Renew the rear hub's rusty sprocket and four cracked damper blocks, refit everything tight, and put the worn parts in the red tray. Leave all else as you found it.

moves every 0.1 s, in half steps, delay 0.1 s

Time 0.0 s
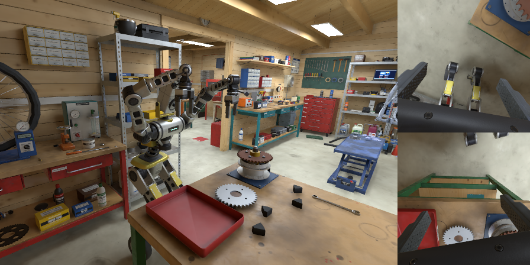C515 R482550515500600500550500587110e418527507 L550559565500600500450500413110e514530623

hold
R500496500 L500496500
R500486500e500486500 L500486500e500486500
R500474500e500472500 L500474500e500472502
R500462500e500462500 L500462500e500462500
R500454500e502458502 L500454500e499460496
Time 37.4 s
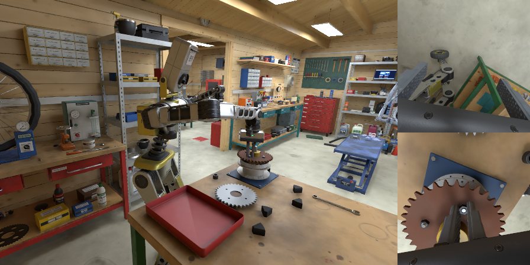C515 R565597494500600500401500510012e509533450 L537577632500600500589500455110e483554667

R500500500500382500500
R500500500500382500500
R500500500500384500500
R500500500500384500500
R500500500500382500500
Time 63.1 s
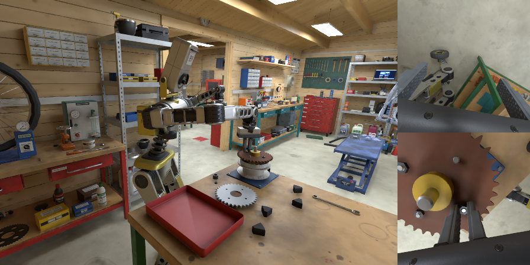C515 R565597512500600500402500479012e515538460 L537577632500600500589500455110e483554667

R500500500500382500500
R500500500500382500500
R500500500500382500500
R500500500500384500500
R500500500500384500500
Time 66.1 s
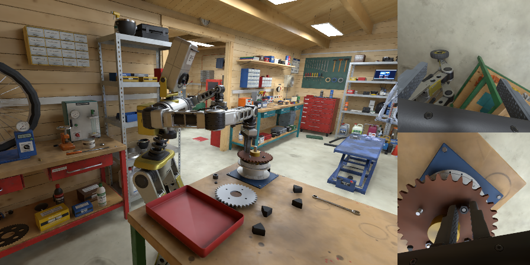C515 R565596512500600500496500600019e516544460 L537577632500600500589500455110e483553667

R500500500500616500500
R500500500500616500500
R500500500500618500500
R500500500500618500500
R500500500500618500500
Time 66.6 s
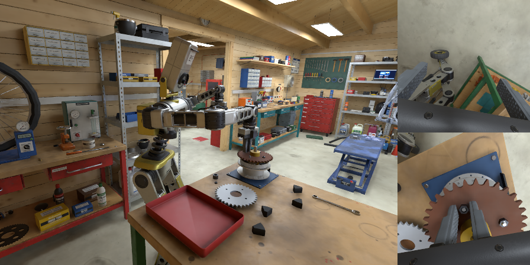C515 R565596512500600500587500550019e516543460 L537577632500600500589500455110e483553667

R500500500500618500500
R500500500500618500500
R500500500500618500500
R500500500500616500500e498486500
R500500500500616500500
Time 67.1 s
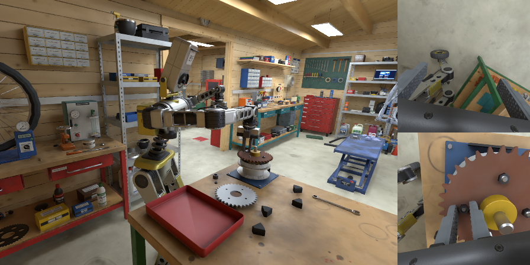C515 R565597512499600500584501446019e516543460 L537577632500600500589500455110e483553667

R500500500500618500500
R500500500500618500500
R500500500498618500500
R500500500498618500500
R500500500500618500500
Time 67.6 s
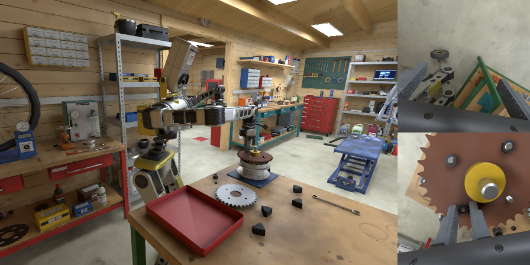C515 R565596512500600500491500400019e515540460 L537577632500600500589500455110e483554667

R500500500500616500500
R500500500500616500500
R500500502500618500500
R500500500500618500500
R500500500500618500500
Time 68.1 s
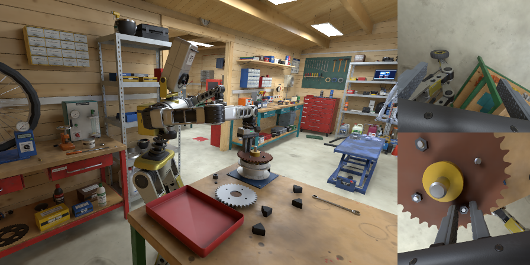C515 R565596512500600500408500462019e515538460 L537577632500600500589500455110e483554667

R500500500500592500500
R500500500500544500500
R500500500500512500481
hold
hold
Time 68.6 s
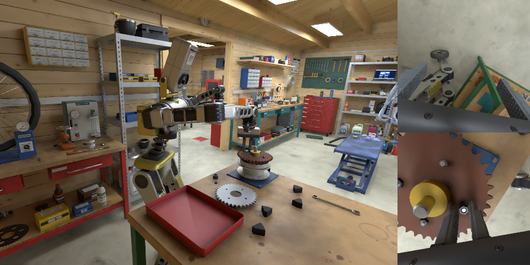C515 R565597512500600500401500514013e515537460 L537577632500600500589500455110e483554667

hold
R500498500500474500500
R500498500500428500500
R500498500500394500500
R500498500500384500500
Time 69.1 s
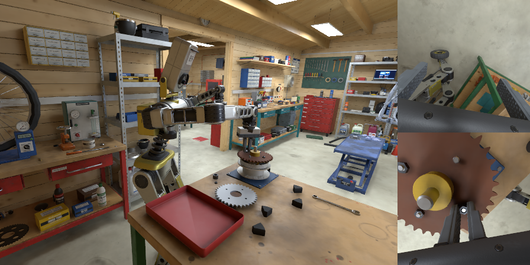C515 R565597512500600500401500489012e515538460 L537577632500600500589500455110e483554667

R500498500500384500500
R500498500500384500500
R500498500500384500500
R500498500500384500500
R500498500500382500500
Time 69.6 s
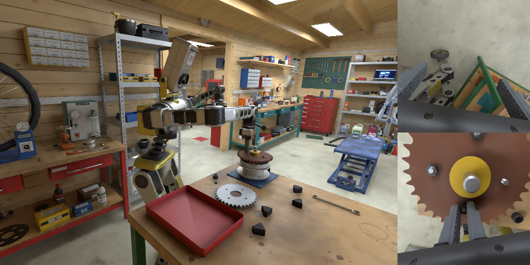C515 R565596512500600500472500404012e515540460 L537577632500600500589500455110e483554667

R500498500500382500500
R500498500500384500500
R500498500500384500500
R500498500500384500500
R500498500500384500500
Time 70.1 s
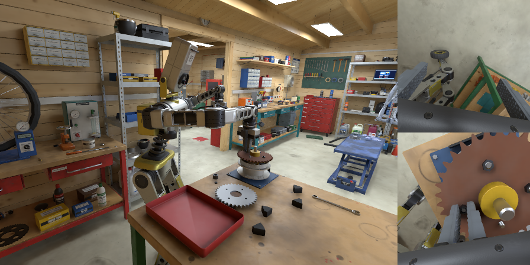C515 R565596512500600500572500431012e515542460 L537577632500600500589500455110e483554667

R500498500500382500500
R500496500500382500500
R500496500500384500500
R500496500500384500500
R500496500500384500500
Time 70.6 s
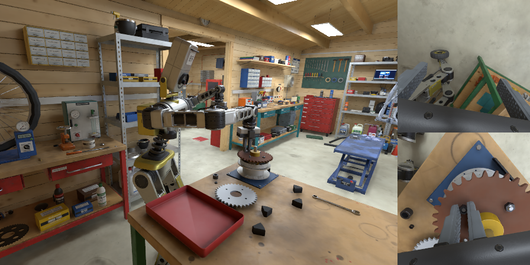C515 R565596512500600500595500531012e516543460 L537577632500600500589500455110e483554667

R500500498500384500500
R500496500500408500500
R500486500500454500500
R498482500
hold
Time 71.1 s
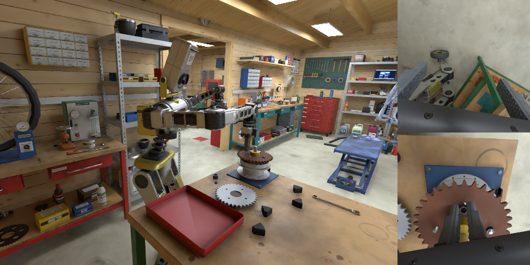C515 R565594512500600500549500587012e516543460 L537577632500600500589500455110e483554667

R500498500
hold
hold
R486486491500520500500
R464474480500542500500
R431484460500562500500e464480431
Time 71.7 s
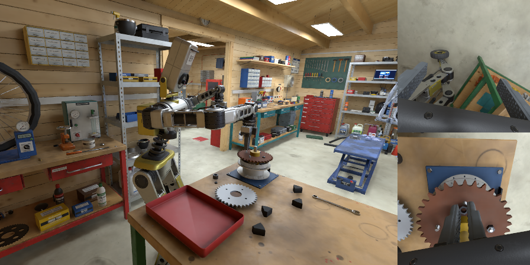C515 R564592512500600500554500584012e515542458 L537577632500600500589500455110e483554667

R402506444500576502500
R389526435502584502500
R391540437502588502500
R396558442500588502500
R399570445500586502500
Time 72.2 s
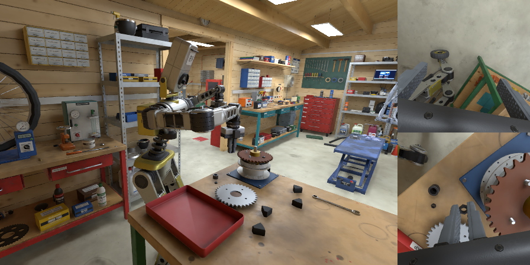C515 R540595498501600500595499530012e501541436 L537577632500600500589500455110e483554667

R402576444502586502500
R409576447502584502500
R434582463500572502500
R462586479498556502500
R483572492500532500500e490530498
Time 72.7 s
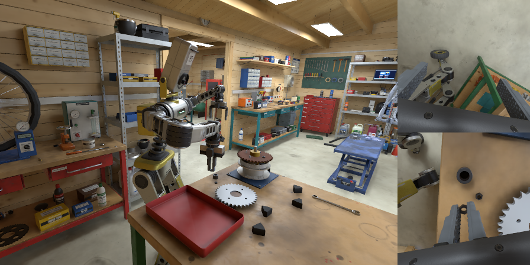C515 R516615484500600501590500456012e482551421 L537577632500600500589500455110e483554667

R495550497
R500526500
hold
hold
hold
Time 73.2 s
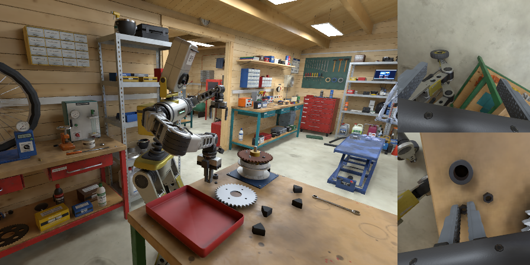C515 R514627483500600501583500444012e481556421 L537577632500600500589500455110e483554667

hold
R500500500500500500510
R500500500500500500509
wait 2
R500494500500502500500
R500466500500514500500
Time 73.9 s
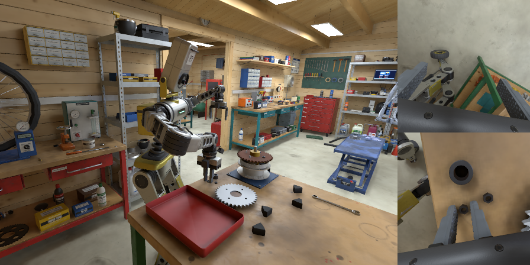C515 R514627483500600501583500444021e481556421 L537577632500600500589500455110e483554667

R504438499500532500500
R522424503500566502500
R543424507500598502500e528466512
R565428512500612502500e541464526
R579434513498614500500e550468534
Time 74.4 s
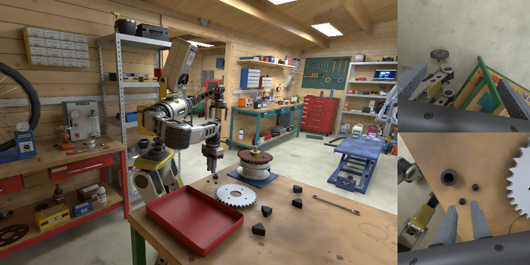C515 R518611484500600501549501413021e483550421 L537577632500600500589500455110e483554667

R583438514498614500500e550470535
R583440514500614500497e545468537
R587442515500614500500
R589448515500614500500
R593456516500614500500
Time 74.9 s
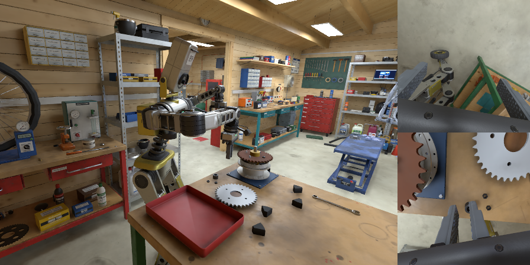C515 R540594488499600500447500415018e496541431 L537577632500600500589500455110e483554667

R597464515498614500500
R599466516498614500500
R599470518498614498500
R599482518498614498500
R593498514498610498500
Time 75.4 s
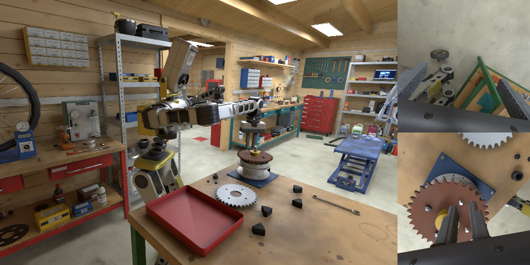C515 R566584492499600500400499505018e509536449 L537577632500600500589500455110e483554667

R574520510498590498500
R550536507500566498500
R524530501500536498500
hold
R500502498498502500500
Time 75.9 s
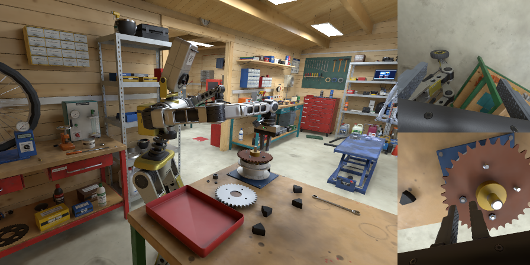C515 R583588495500600501428499570018e517538466 L537577632500600500589500455110e483554667

hold
hold
R500522500
R500542502
R502546500
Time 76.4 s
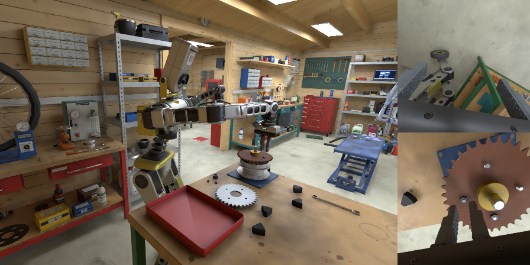C515 R583590495500600500429500570018e517539466 L537577632500600500589500455110e483554667

R502534500
R500518500
R498506500500500498482
hold
R500500500
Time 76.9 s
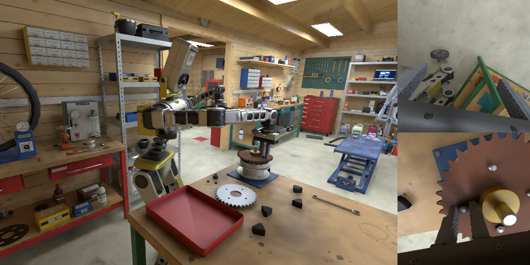C515 R583597495500600500429500570018e517542465 L537577632500600500589500455110e483554667

hold
R500500500500492500500
R500500500500452500500
R500500500500410500500
R500500500500390500500
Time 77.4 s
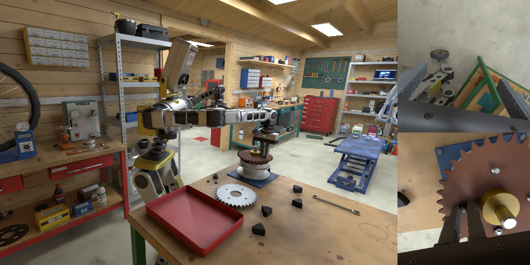C515 R583597495500600500419500559012e517543464 L537577632500600500589500455110e483554667

R500500500500388500500
R500500500500386500500
R500500500500386500500
R500500500500386500500
R500500500500386500500
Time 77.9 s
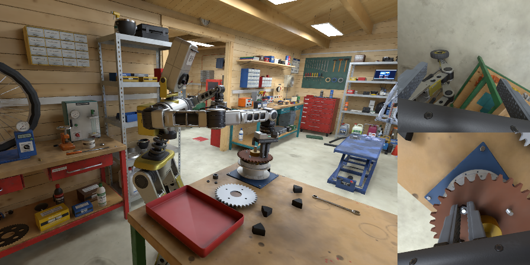C515 R583597495500600500408500460012e517543464 L537577632500600500589500455110e483554667

R500500500500386500500
R500500500500386500500
R500500500500386498500
R500500500500386498500
R500500500500388500500
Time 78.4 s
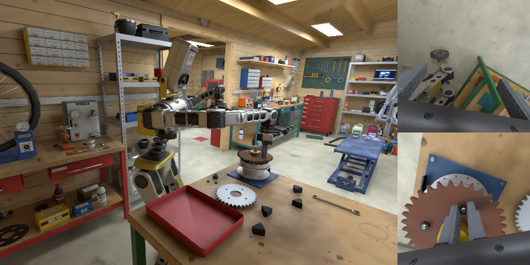C515 R583597495500600500489500401012e517544465 L537577632500600500589500455110e483554667

R500500500500388500500
R500500500500386500500
R500500500500386500500
R500500500500386500500
R500500500500386500500
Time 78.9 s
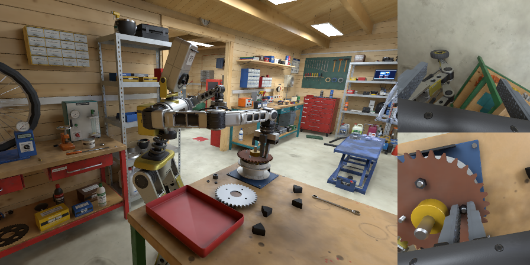C515 R583597495500600500581500441012e517544465 L537577632500600500589500455110e483554667

R500500500500386498500
R500500500500386498500
R500500500500386500500
R500500500500386500500
R500500500500386500500
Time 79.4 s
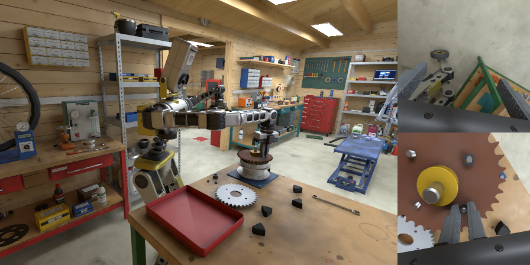C515 R583597495500600500591500542012e517545464 L537577632500600500589500455110e483554667

R500500500500386500500
R500500500500386500500
R500500500500394500500
R500500500500434500500
R500500500500476500510
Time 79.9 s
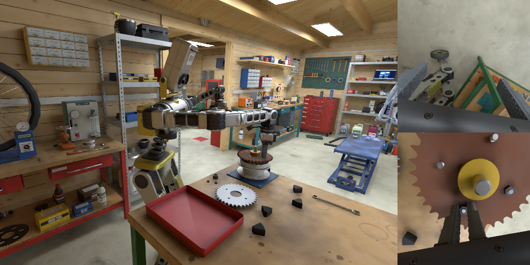C515 R583597495500600500510500599012e517545464 L537577632500600500589500455110e483554667

R500500500500496500507
R502500500500508500500
R502500500500548500500
R500500500500592500500
R500500500500614500500
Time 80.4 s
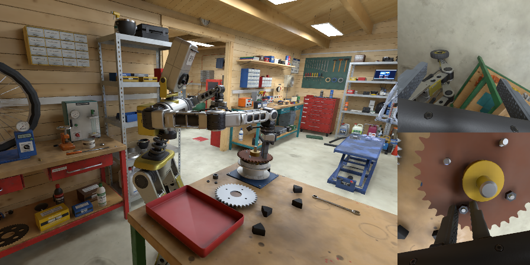C515 R583597495500600501514500599019e517545465 L537577632500600500589500455110e483554667

R500498500500618500500
R500498500500618500500
R500500500500618500500
R500502500500618500500
R500500500500618500500
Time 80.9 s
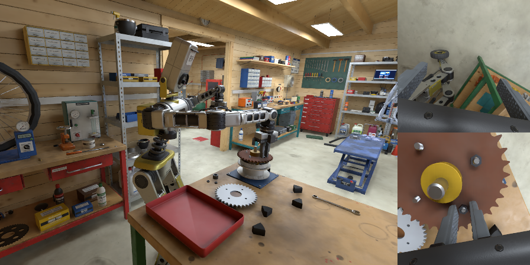C515 R583597495500600500594500535019e517545464 L537577632500600500589500455110e483554667

R500500500500616502500
R500500500500616502500
R500500500500618500500
R500500500500618500500
R498500500500618500500e498490498
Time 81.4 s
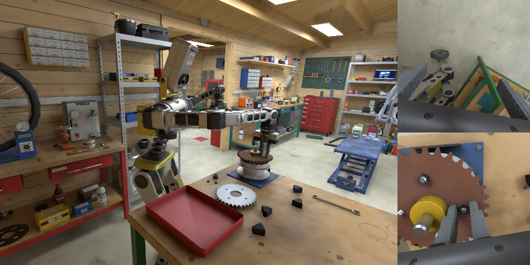C515 R583597495500600500574500433019e517545465 L537577632500600500589500455110e483554667

R500500500500618500500
R500500500500618500500
R500500500500618500500
R500500500500616500500
R500500500500616500500
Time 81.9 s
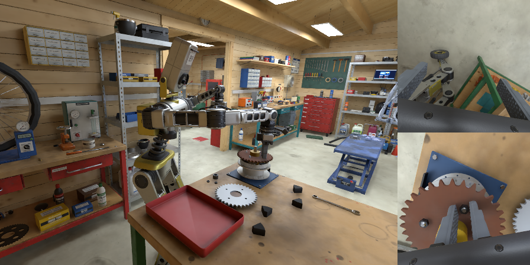C515 R583597495500600500475500403019e517543465 L537577632500600500589500455110e483554667

R500500500500618500500
R500500500500618500500
R500500500500618500500
R500500500500618502500
R500500500500618502500
